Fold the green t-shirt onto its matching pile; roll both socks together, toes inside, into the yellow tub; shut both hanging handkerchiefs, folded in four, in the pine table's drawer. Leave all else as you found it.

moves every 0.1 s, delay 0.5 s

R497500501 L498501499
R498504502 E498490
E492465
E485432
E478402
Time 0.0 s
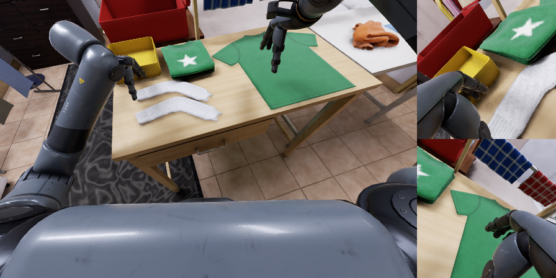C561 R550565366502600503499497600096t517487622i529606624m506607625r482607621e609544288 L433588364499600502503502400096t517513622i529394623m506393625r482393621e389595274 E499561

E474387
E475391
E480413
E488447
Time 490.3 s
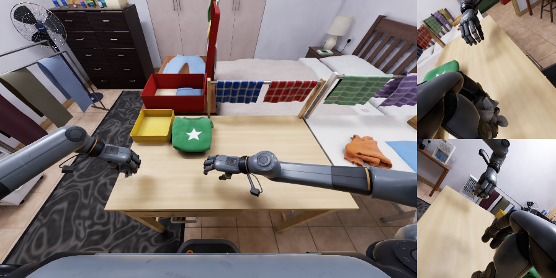C550 R508635322465593511412463529049t516514623i527580625m506580625r484580621e620568276 L420632327502600495402501480021t517471623i525433625m506434624r486438621e375566244 E500550

L503494534501486499500
L502497534501487499500
L502499535501487500500
L503500538501487500500
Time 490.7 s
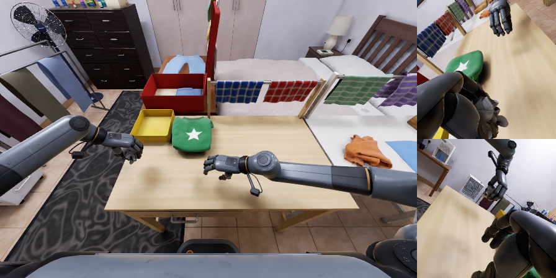C550 R508635322465593511412463529049t516514623i527580625m506580625r484580621e620568276 L421627342505600496408502460021t517471623i525433625m506434624r486439621e377569250 E500550

L503500540501487500500
L503501541501487500500
L503501542502487501500
L503500541502487501500e515503528
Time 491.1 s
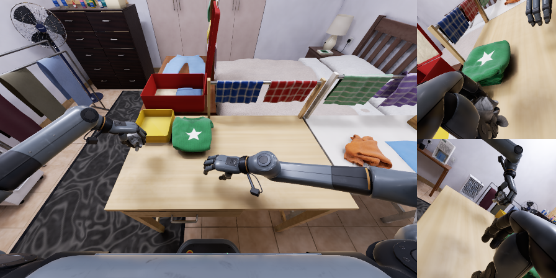C550 R508635322465593511412463529049t516514623i527580625m506580625r484580621e620568276 L422625357506600497418503443021t517471623i525433625m506434624r486439621e379573259 E500550

L502500539501488500500
L502501537501487500500
L502501534501487500500
L502501528502487500500
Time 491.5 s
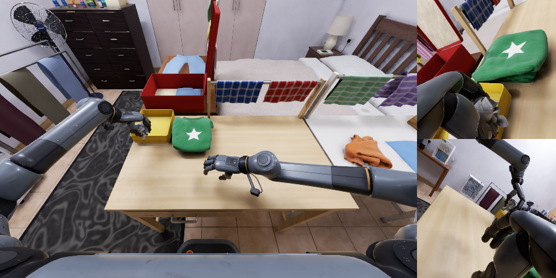C550 R508635322465593511412463529049t516514623i527580625m506580625r484580621e620568276 L424625375507600498431504427021t517471623i525433625m506434624r486439621e385577271 E500550

L502502523502488501500
L501506519501493501500
L500509516
L501514512
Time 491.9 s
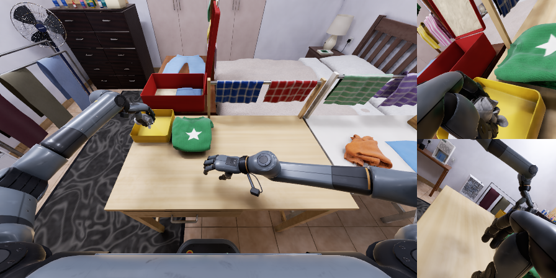C550 R508635322465593511412463529049t516514623i527580625m506580625r484580621e620568276 L425625392507600500447504416021t517471623i525433625m506434624r486439621e393578283 E500550

L501517508
L500518504
L499518501
L500520499
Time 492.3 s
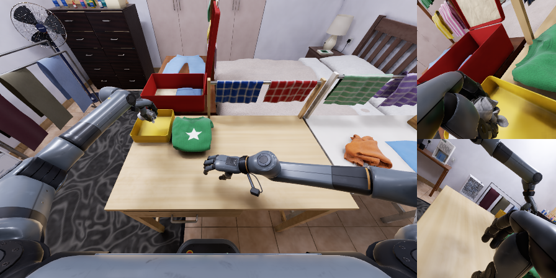C550 R508635322465593511412463529049t516514623i527580625m506580625r484580621e620568276 L426627402507600502459505409021t517471623i525433625m506434624r486439621e399579290 E500550

L500520499500499500500
L500516500
L500510500
L500504500
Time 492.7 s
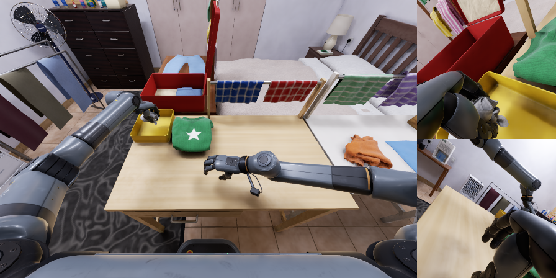C550 R508635322465593511412463529049t516514623i527580625m506580625r484580621e620568276 L426634405507600502458505409021t517471623i525433625m506434624r486439621e404581294 E500550

hold
hold
hold
L501503502
